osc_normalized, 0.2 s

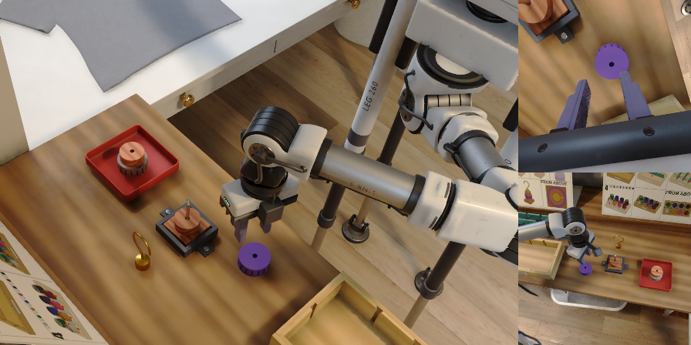R 632 -99 944, 0 0 -100, -92 39 0, 36. Base. Camera 1128 185 1784, -55 -32 -77, -62 78 12

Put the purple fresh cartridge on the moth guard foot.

[-0.028, 0.043, -0.111, 0.000, 0.000, 0.000, -0.26, 0.000, 0.000, 0.000]
